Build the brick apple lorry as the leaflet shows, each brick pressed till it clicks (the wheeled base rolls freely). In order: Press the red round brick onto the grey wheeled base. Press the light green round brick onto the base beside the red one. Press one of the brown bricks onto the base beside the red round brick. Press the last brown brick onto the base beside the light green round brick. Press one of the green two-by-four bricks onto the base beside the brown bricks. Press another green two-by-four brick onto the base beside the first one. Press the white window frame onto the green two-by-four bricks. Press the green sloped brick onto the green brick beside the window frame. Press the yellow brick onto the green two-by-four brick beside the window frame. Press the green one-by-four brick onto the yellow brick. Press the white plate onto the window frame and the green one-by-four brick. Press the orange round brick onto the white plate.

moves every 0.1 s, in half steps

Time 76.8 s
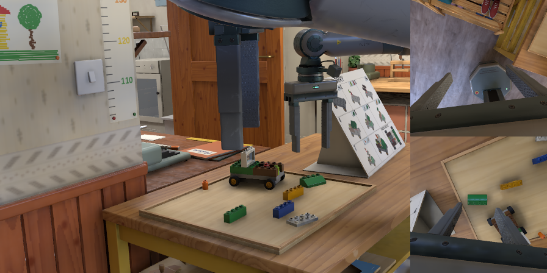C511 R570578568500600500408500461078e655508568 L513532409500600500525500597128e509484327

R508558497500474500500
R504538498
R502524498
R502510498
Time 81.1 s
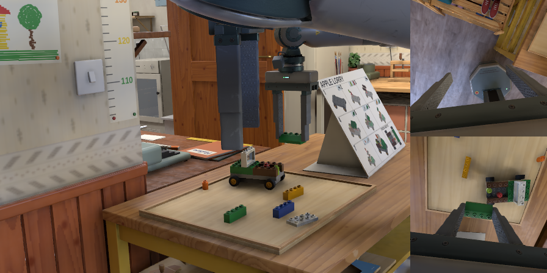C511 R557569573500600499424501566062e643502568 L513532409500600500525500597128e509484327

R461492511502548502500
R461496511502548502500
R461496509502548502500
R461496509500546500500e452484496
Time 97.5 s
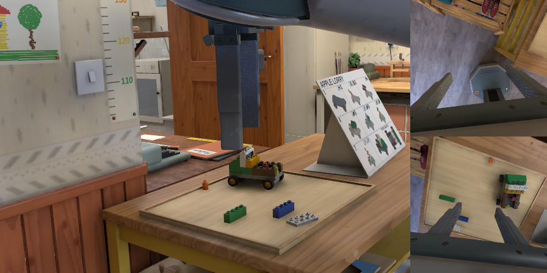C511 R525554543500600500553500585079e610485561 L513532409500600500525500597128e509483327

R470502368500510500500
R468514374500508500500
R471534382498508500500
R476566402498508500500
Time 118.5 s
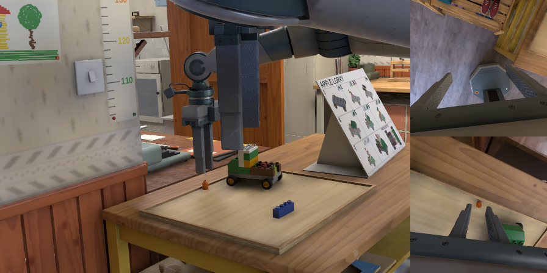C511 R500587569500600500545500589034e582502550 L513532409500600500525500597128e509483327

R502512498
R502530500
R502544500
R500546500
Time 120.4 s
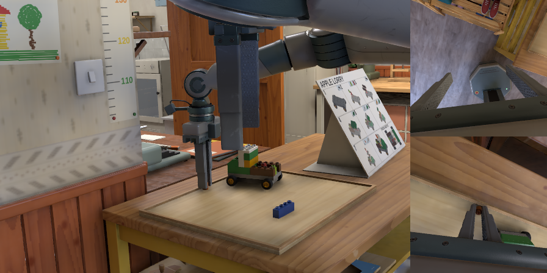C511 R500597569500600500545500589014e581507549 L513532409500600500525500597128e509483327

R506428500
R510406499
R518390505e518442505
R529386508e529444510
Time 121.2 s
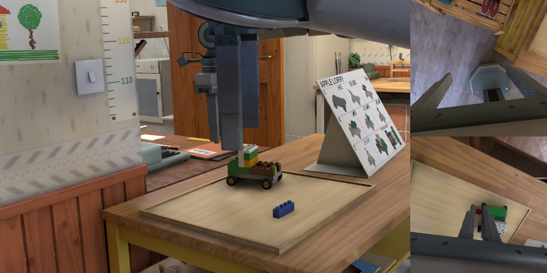C511 R511566573500600500545500589014e595491556 L513532409500600500525500597128e509483327

R607490534
R601506530
R582522524
R557528514
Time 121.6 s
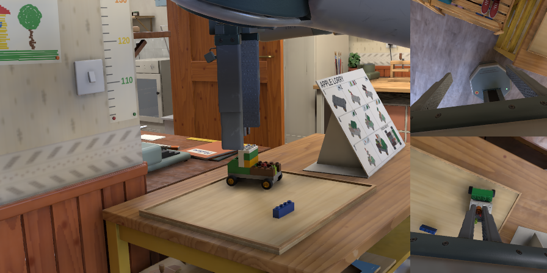C511 R529567579500600500545500589014e612492563 L514532409500600500525500597128e509484327

R531528506
R514520501
hold
R502502498
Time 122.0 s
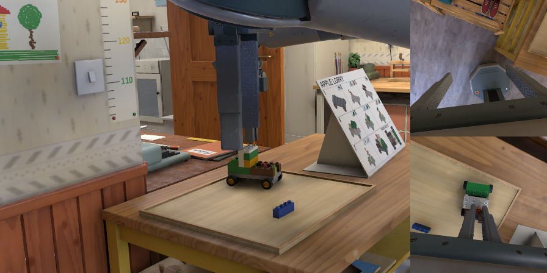C511 R532571581500600500545500589014e616495564 L513532409500600500525500597128e509484326

hold
hold
R500498498
R500500498
R502502498
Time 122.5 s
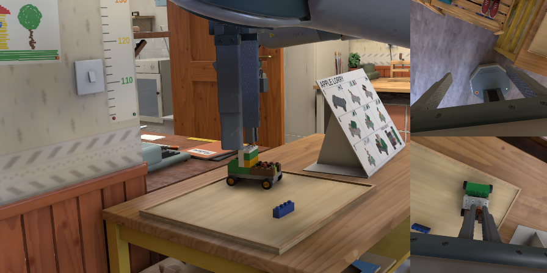C511 R532572581500600500545500589014e616495564 L513532409500600500525500597128e509484327

hold
hold
hold
R502498496
hold
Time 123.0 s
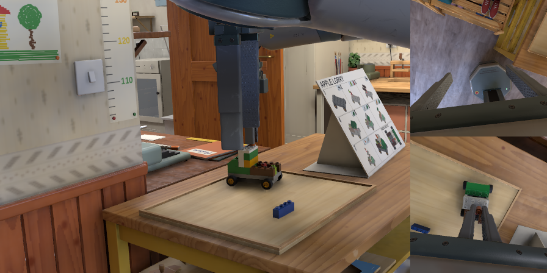C511 R532572581500600500545500589014e616495564 L513532409500600500525500597128e509484327

hold
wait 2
R500500498
R500504498
R500506498
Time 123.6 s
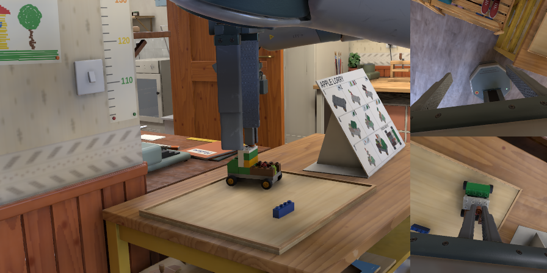C511 R532573581500600500545500589014e616495564 L513532409500600500525500597128e509484327

R502508498
R504510498
R504512498
hold
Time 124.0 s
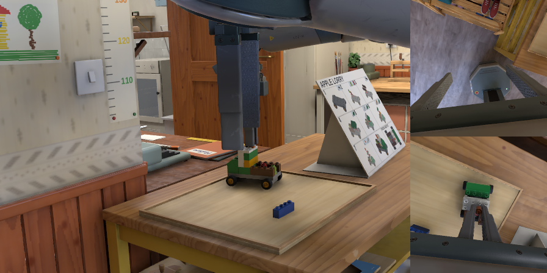C511 R532574581500600500545500589014e615496564 L514532409500600500525500597128e509484327

hold
R502508498
hold
hold
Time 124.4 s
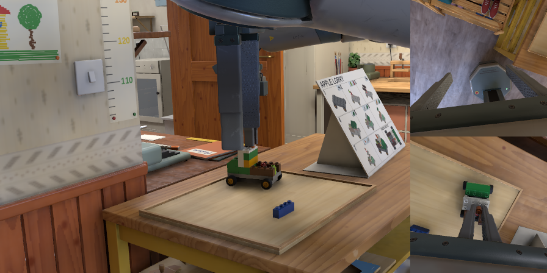C511 R532574581500600500545500589014e615496564 L514532409500600500525500597128e509484327

hold
R504504498
R504500498
R504498498
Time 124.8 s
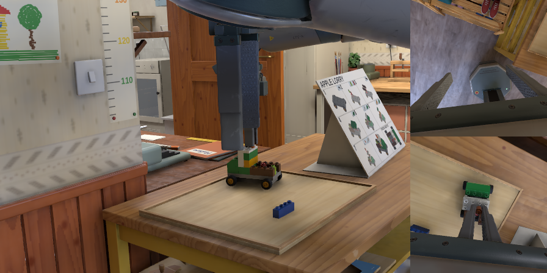C511 R532574581500600500545500589014e615496564 L513532409500600500525500597128e509484327

R504498498500500500516
hold
hold
R502496496
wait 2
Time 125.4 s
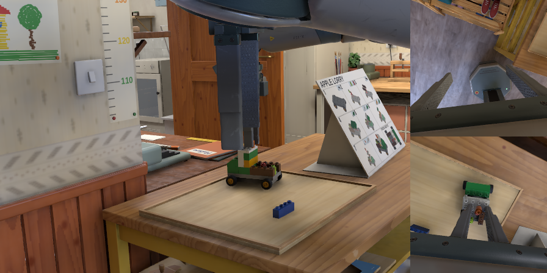C511 R532574580500600500545500589030e616496564 L513532409500600500525500597128e509484326

hold
R502478498
R502458498500500500504
R504432494e500474496
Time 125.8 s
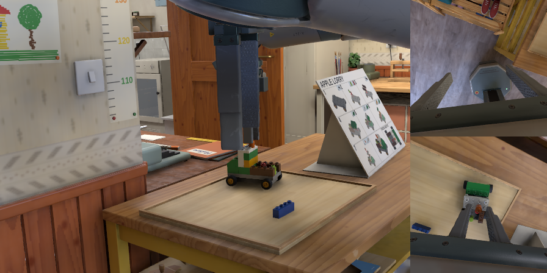C511 R532571581500600500545500589035e616495564 L513532409500600500525500597128e509484327

R511416487500500500514e506466496
R526410470
R544416452500500500514
R559432435
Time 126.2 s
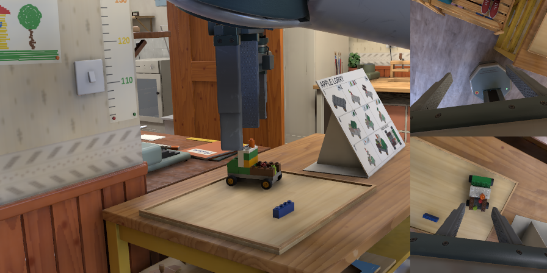C511 R536557576500600500545500589063e621490564 L513532409500600500525500597128e509484326

R569450426500500500507
R567466427
R557476435
R544482448
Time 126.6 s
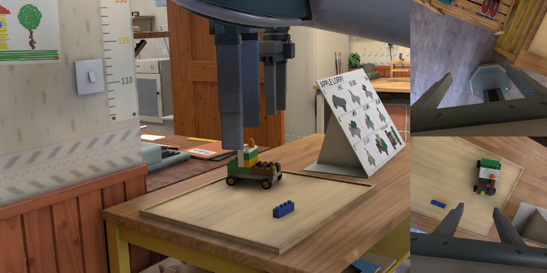C511 R547550565499600500545500589070e632491566 L514532409500600500525500597128e509484327

R531488463
R520494478
hold
hold
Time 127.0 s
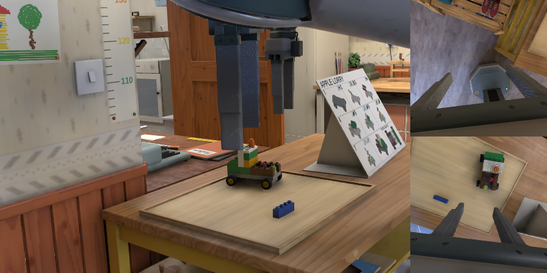C511 R551549560500600500545500589070e635492567 L513532409500600500525500597128e509484327

hold
hold
hold
R502496496
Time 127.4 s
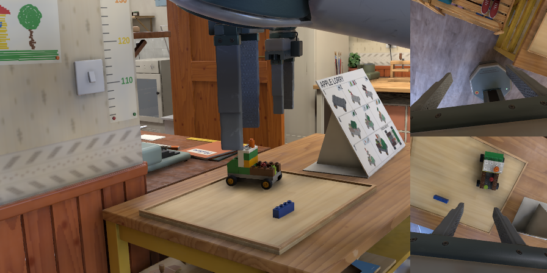C511 R551549560500600500545500589070e635492567 L513532409500600500525500597128e509484327

hold
hold
hold
hold
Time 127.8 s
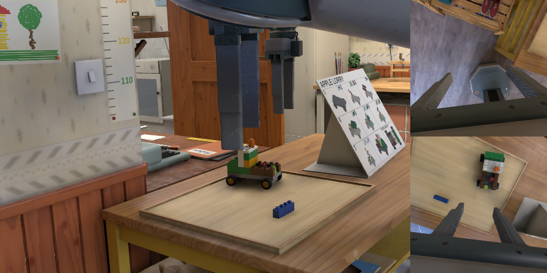C511 R551548560500600500545500589070e635492567 L513532409500600500525500597128e509484327

done
